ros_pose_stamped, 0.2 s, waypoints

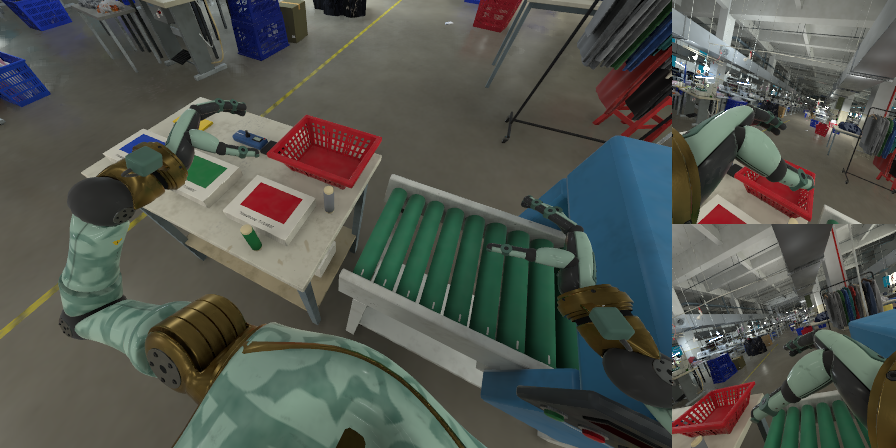R 413 -127 1139, 38 88 -29, 91 -30 29, 81, tips 13 -10 103, 18 89 104, 3 90 105. L 337 309 1217, 77 -55 -33, -64 -70 -32, 72, tips 13 3 104, 18 -81 105, 3 -82 105. Camera 115 33 1437, 49 25 -84, 45 -89 0
right_pose: {position: {x: 0.4128, y: -0.1271, z: 1.1390}, orientation: {x: -0.597, y: -0.540, z: -0.541, w: 0.245}}
right_gripper: {position: 0.0806}
right_thumb: {thumb_x: 0.0126, thumb_y: -0.0103, thumb_z: 0.1033}
right_index: {index_x: 0.0178, index_y: 0.0890, index_z: 0.1043}
right_middle: {middle_x: 0.0034, middle_y: 0.0896, middle_z: 0.1053}
left_pose: {position: {x: 0.3374, y: 0.3089, z: 1.2172}, orientation: {x: 0.721, y: -0.382, z: 0.573, w: 0.080}}
left_gripper: {position: 0.0723}
left_thumb: {thumb_x: 0.0129, thumb_y: 0.0033, thumb_z: 0.1044}
left_index: {index_x: 0.0177, index_y: -0.0807, index_z: 0.1054}
left_middle: {middle_x: 0.0035, middle_y: -0.0823, middle_z: 0.1053}

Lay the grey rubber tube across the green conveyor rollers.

right_pose: {position: {x: 0.4138, y: -0.1271, z: 1.1390}, orientation: {x: -0.597, y: -0.540, z: -0.541, w: 0.245}}
left_pose: {position: {x: 0.3717, y: 0.3088, z: 1.1965}, orientation: {x: 0.760, y: -0.372, z: 0.526, w: 0.081}}
left_gripper: {position: 0.0598}
left_thumb: {thumb_x: 0.0127, thumb_y: -0.0009, thumb_z: 0.1044}
left_index: {index_x: 0.0178, index_y: -0.0756, index_z: 0.1054}
left_middle: {middle_x: 0.0034, middle_y: -0.0774, middle_z: 0.1053}
